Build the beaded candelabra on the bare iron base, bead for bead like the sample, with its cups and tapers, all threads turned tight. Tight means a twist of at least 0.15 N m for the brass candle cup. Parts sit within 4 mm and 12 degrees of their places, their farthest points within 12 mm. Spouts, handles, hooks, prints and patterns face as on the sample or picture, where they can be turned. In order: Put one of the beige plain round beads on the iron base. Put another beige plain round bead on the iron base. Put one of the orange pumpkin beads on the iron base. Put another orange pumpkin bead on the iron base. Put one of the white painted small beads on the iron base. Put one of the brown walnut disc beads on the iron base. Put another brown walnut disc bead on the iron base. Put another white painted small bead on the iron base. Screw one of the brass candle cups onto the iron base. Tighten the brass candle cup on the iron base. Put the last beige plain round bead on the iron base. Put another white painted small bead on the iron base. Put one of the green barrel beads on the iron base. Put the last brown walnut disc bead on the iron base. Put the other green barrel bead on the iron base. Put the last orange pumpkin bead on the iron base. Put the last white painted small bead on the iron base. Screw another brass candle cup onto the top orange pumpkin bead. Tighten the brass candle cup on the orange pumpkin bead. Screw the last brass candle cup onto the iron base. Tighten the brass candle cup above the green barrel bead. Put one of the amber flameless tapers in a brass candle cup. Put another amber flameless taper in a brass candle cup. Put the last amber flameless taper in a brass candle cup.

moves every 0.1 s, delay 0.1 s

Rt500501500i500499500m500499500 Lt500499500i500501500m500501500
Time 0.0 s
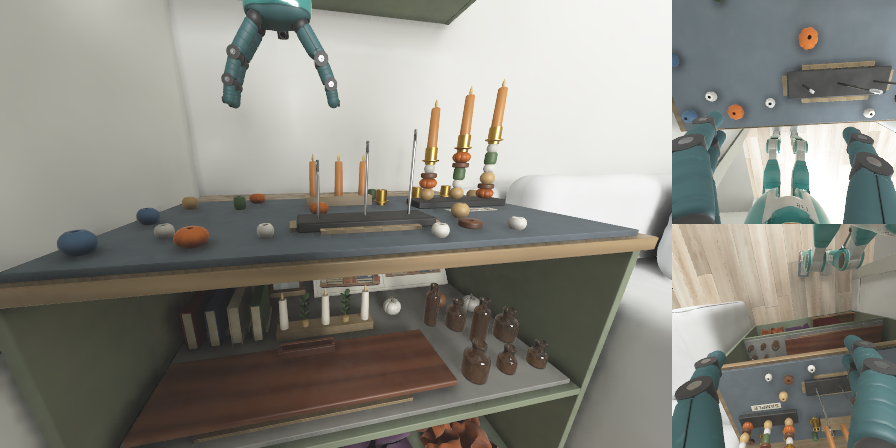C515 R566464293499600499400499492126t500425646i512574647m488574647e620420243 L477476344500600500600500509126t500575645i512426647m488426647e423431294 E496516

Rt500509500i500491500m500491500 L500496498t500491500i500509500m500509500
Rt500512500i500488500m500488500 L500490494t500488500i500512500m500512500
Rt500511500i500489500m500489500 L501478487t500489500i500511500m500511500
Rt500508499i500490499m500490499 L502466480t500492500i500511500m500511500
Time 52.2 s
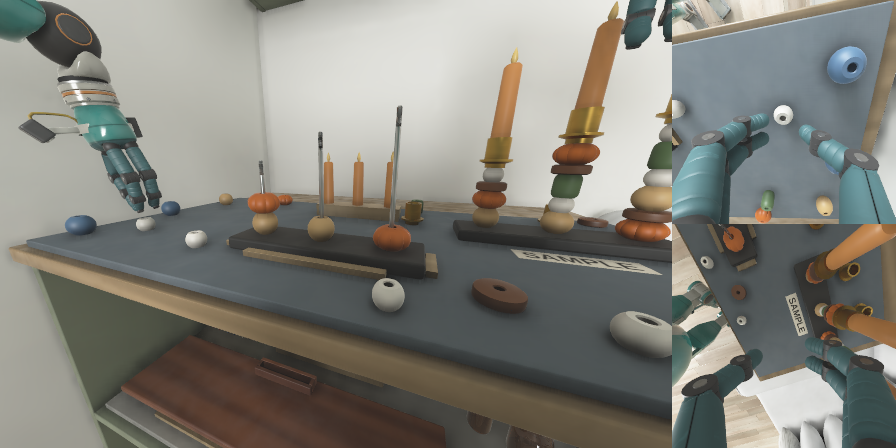C515 R567469308500600500560500580046t500468646i512531647m488531647e623433265 L409519348512599510414505551033t500525645i512476647m488476647e380445272 E496516

L501516499
L500508500
L500502500
Lt500496500i500504500m500505500
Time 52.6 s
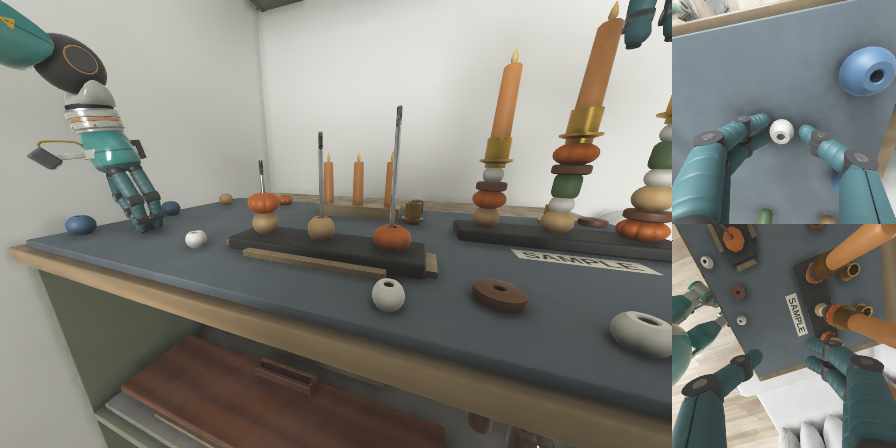C515 R567469308500600500560500580046t500468646i512531647m488531647e623433265 L409524347512599510414505551032t500525645i512476647m488476647e380446273 E496516

Lt500495500i500505500m500506500
Li500505500
Lt500495500i500505500m500504500
Lt500498499i500502499m500502499
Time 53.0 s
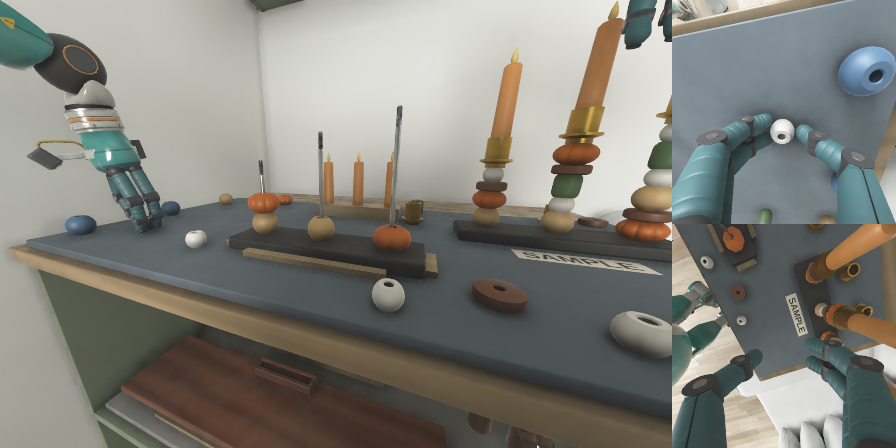C515 R567469308500600500560500580046t500468646i512531647m488531647e623433265 L409524347512599510414505551023t500521645i512480647m488481647e380446273 E496516

Lt500492497i500506498m500507497
Lt500486495i500510497m500512496
Lt500484494i500512496m500513496
hold
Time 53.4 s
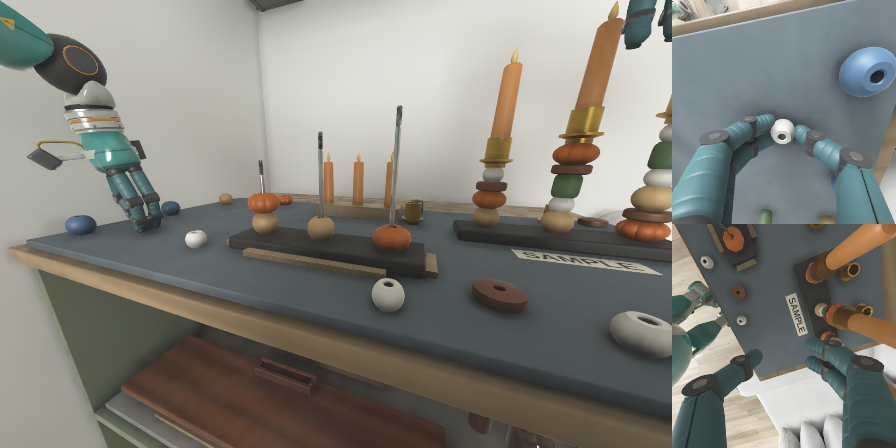C515 R567469308500600500560500580046t500468646i512531647m488531647e623433265 L409525347512599510414505551018t500518644i512483646m488484646e380446273 E496516

Lt500485494i500512496m500512496
hold
hold
L500493500
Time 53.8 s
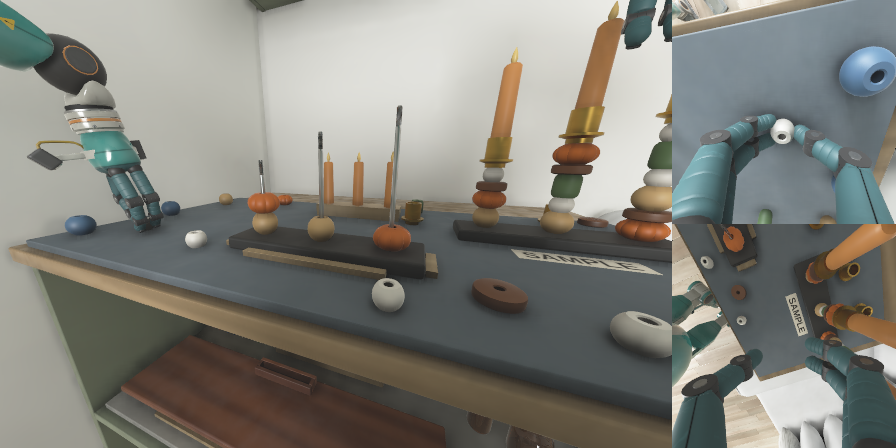C515 R567469308500600500560500580046t500468646i512531647m488531647e623433265 L409525347512599510414505551017t500518644i512483646m488484646e380446273 E496516

L501486500
L503480499
L508477498500499500500
L519475494
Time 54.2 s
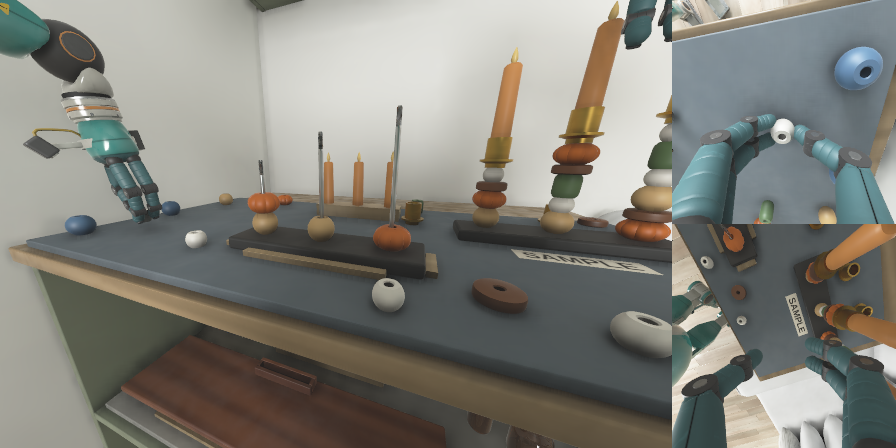C515 R567469308500600500560500580046t500468646i512531647m488531647e623433265 L410518347512599510414505551017t500518644i512484646m488484646e380444272 E496516

L530473491e505484498
L538472488500499500500e508482500
L542472487e510483502
L544474486500499500500e511485504
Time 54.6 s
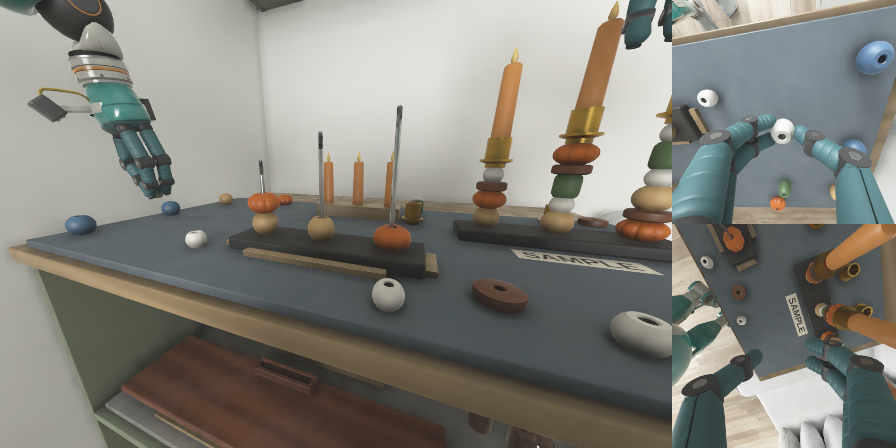C515 R567469308500600500560500580046t500468646i512531647m488531647e623433265 L424506343512599511413505549017t500518644i512484646m488484646e383437272 E496516

L544475486t500487496i500510497m500510497e514484506
L545476486499499500500t500490497i500508498m500508498
L546478486499499500500m500508497
L547479486500499500500i500508497m500508497
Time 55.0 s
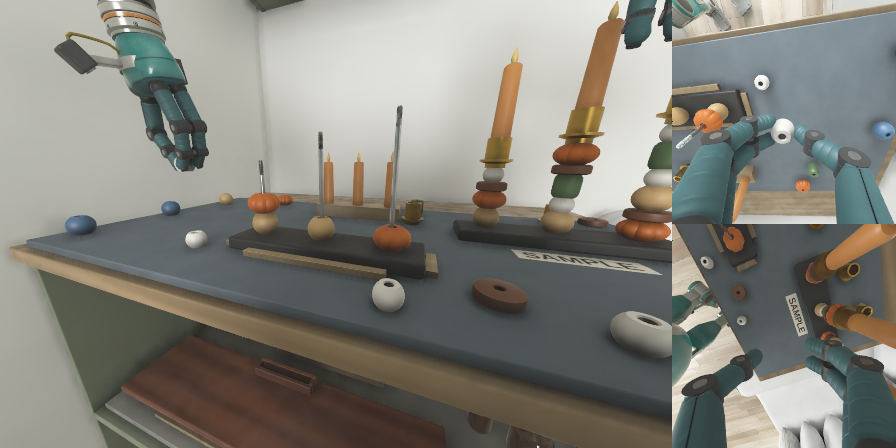C515 R567469308500600500560500580046t500468646i512531647m488531647e623433265 L443496338511599511412505548018t500518645i512483646m488484646e390430275 E496516

L547480486500499500500t500491496i500507497m500507497
L547481485t500492497i500506498m500506498
L547483485499499499500e528483509
L548485485500498499500t500491497m500507498
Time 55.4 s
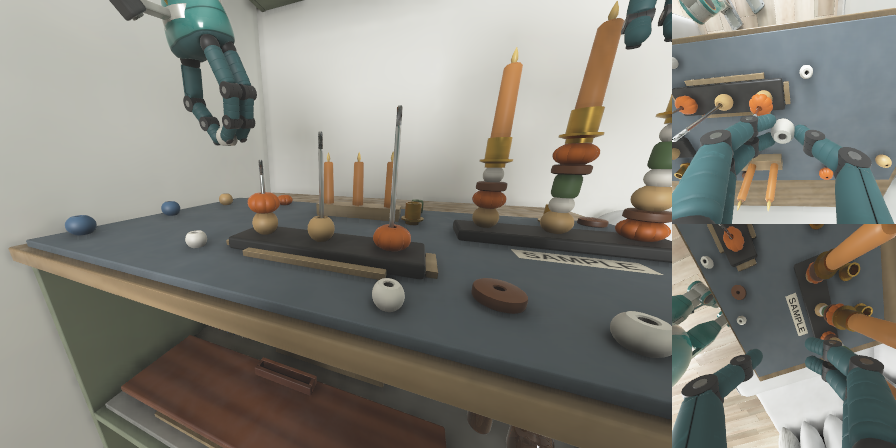C515 R567469308500600500560500580046t500468646i512531647m488531647e623433265 L464487332511599511412505547018t500519645i512483646m488484646e401423279 E496516

L548486486i500507498
L546489486500499500500
L541492487
L531494491
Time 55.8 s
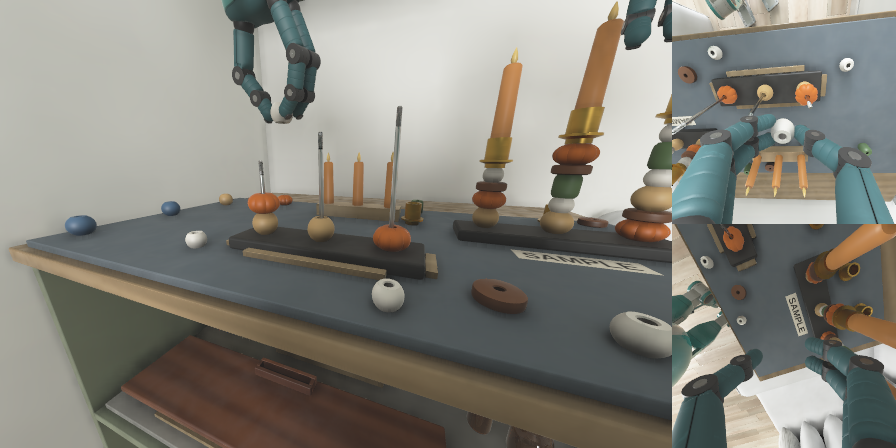C515 R567469308500600500560500580046t500468646i512531647m488531647e623433265 L484482326511599511411505545018t500519645i512483646m488484646e414418283 E496516

L519497494
L508499497
hold
hold
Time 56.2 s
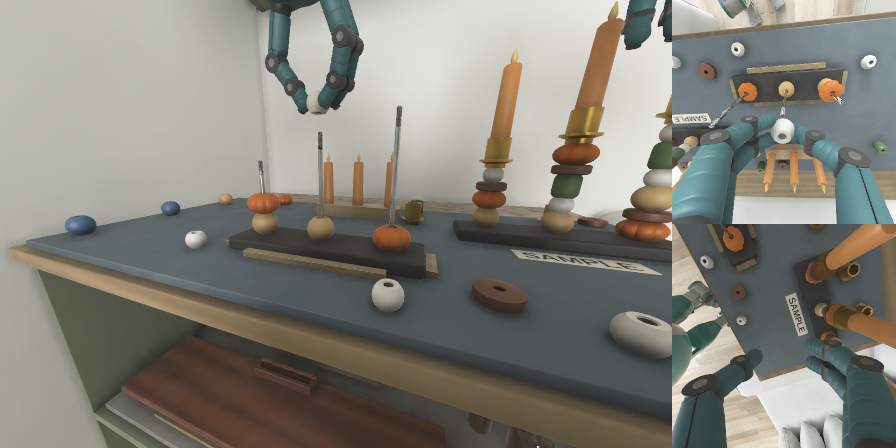C515 R567469308500600500560500580046t500468646i512531647m488531647e623433265 L491481324511599511411505545018t500519645i512483646m488484646e418417284 E496516

L500506500
L501512499
L501515498
L500515499
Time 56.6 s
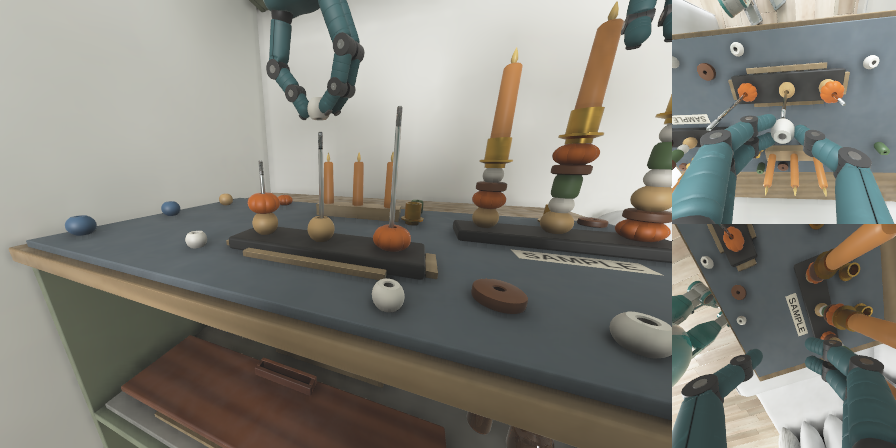C515 R567469308500600500560500580046t500468646i512531647m488531647e623433265 L492484323511599511411505545018t500519645i512483646m488484646e418418285 E496516

L500518500
L500523500500500499500
L499532500503500497500
L498539499505500494500e491511503
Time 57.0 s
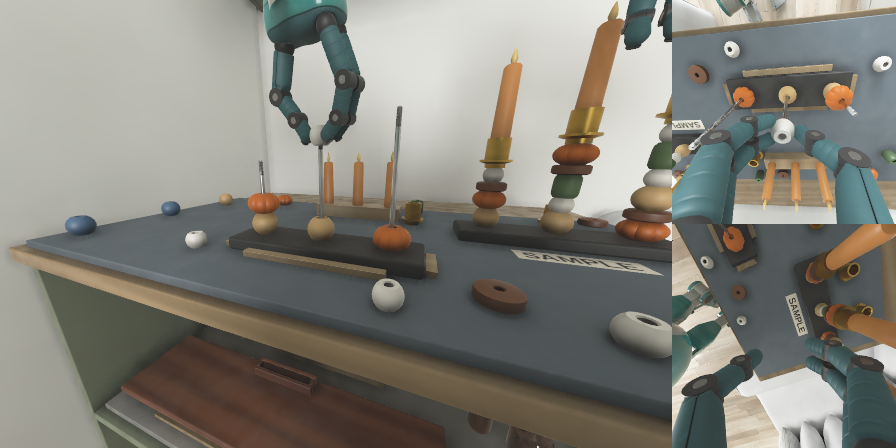C515 R567469308500600500560500580046t500468646i512531647m488531647e623433265 L492493323512599512411506545018t500519645i512483646m488484646e417422287 E496516

L499540498505500494500
L499536499504501495500
L500526500
L500516500501500499500t500493497i500505498m500505498
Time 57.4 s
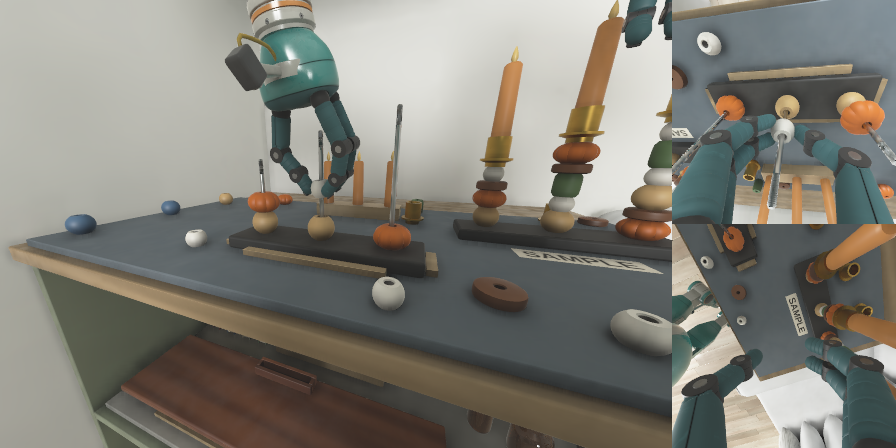C515 R567468308500600500560500580046t500468646i512531647m488531647e623433266 L491509323520596518412509546018t500519645i512483646m488484646e414427289 E496516

L500507500t500498499i500502499m500502499
Lt500501500i500499500m500499500
Lt500502500i500498500m500498500
Lt500503500i500497500m500497500
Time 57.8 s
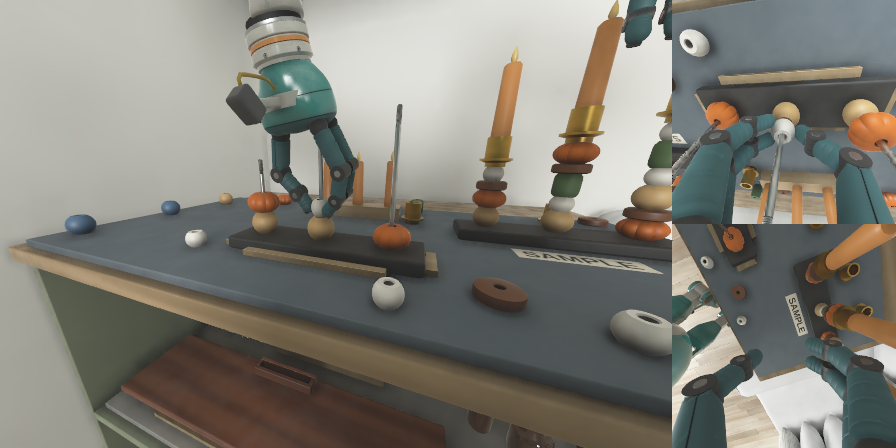C515 R567468308500600500560500580046t500468646i512531647m488531647e623433266 L492512323520596519412509546021t500520645i512482646m488483646e414427290 E496516

Lt500503500i500496500m500496500
Lm500496500
Li500497500
Lt500501500m500498500
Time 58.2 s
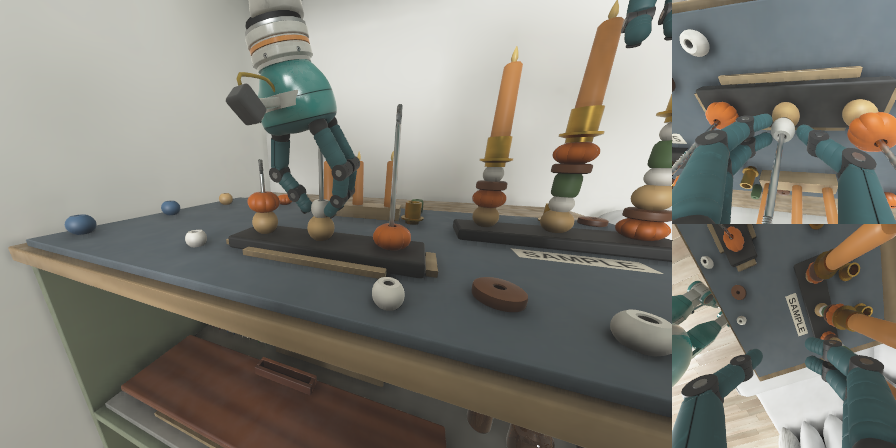C515 R567468308500600500560500580046t500468646i512531647m488531647e623433266 L492511323520596519412509546028t500523645i512478646m488478646e414427290 E496516

hold
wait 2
R503501499
R506502498
R508502498
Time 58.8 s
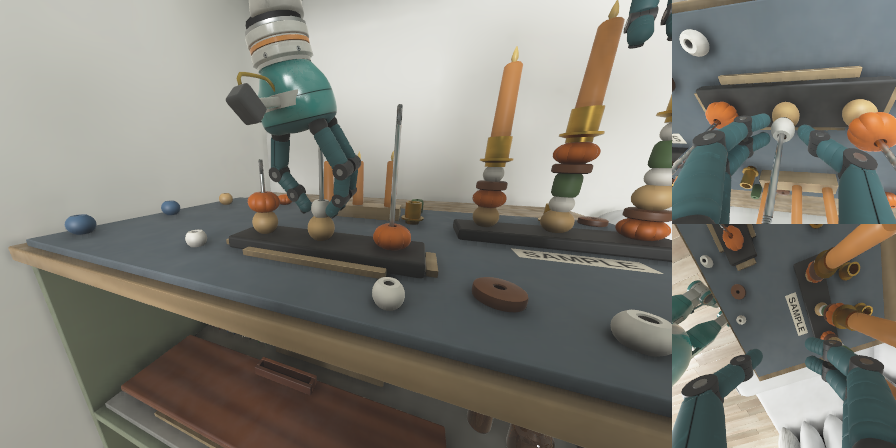C515 R568469308500600500560500580046t500468646i512531647m488531647e624433265 L492511323520596519412509546030t500524645i512477646m488477647e414427290 E496516

R507502498
R504501498
hold
R500500500
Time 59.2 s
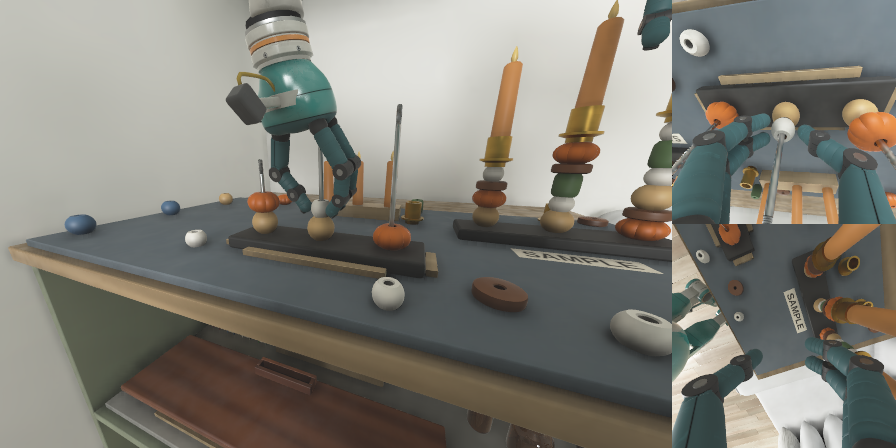C515 R570469307500600500560500580046t500468646i512531647m488531647e625435263 L492511323520596519412509546030t500524645i512477646m488477647e414427290 E496516

hold
Ri500501500
Rt500494502i500507502m500506502
Rt500480504i500520503m500520503
Rt500468502i500531502m500529502
Rt500465498i500531499m500535498
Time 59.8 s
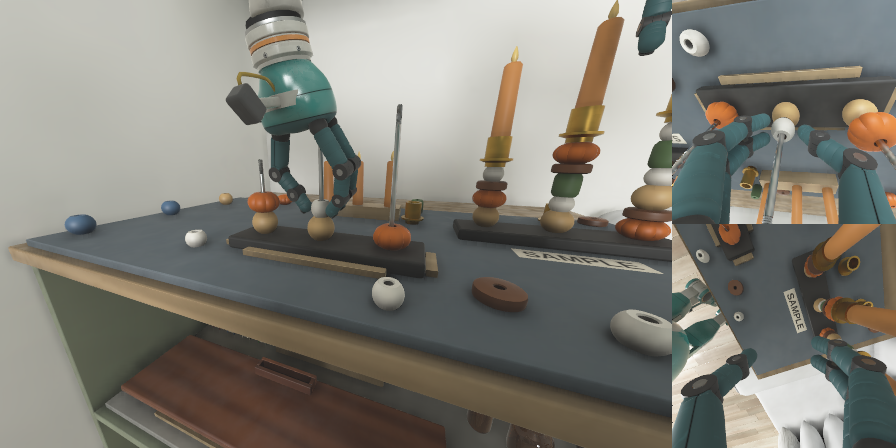C515 R570469307500600500560500580082t500450649i512549650m488548650e625434263 L492511323520596519412509546030t500524645i512477646m488477647e414427290 E496516

Ri500525497m500526497
Rt500486497i500514497
Rt500494498i500507498
hold
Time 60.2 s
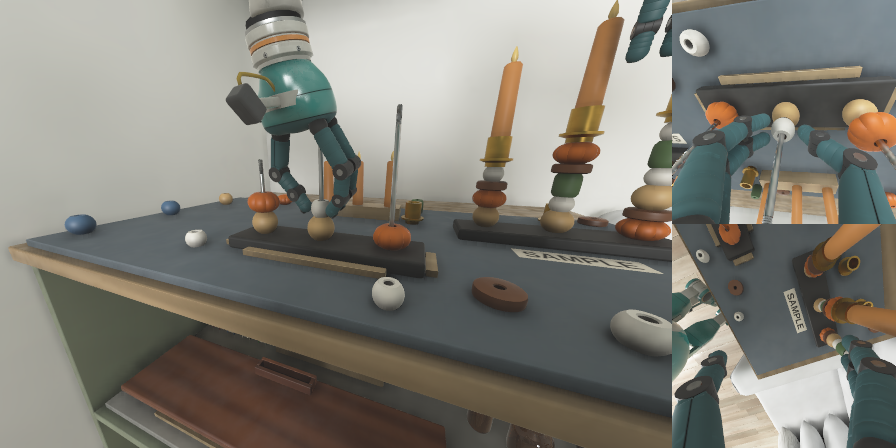C515 R570469307500600500560500580126t500425646i512573647m488574647e625434263 L492511323520596519412509546030t500524645i512477646m488477647e414427290 E496516

R501500500t500504500i500497500m500496500 L500499499
R506502498t500512500i500489500m500488500 L499495498
R513505494500499500500t500512500 L498489496
R524510489500498500500t500510499i500490499m500490499 L495479490
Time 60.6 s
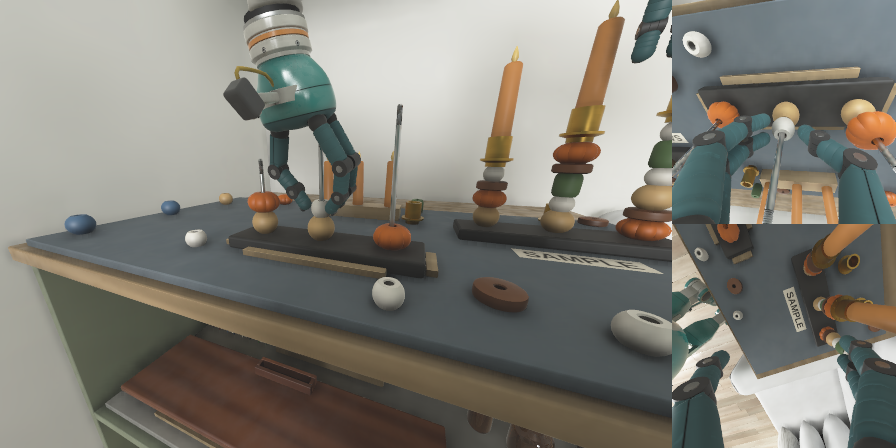C515 R573470306500600500559500581112t500435646i512564647m488564647e627436261 L491509322520596519412509546030t500524645i512477646m488477647e414426289 E496516

R535515485500497500500t500507499i500491499m500490499 L491472482t500505500i500495500m500495500
R543517482500496500500t500506500i500490500m500489500 L485472474499499501500t500509500i500491500m500491500
R546518482500496500500t500506500i500489500m500488500 L479476469498498502500i500492500m500492500
R547519484500496499500t500506500i500488500m500488499 L472485469495495504500e479486478
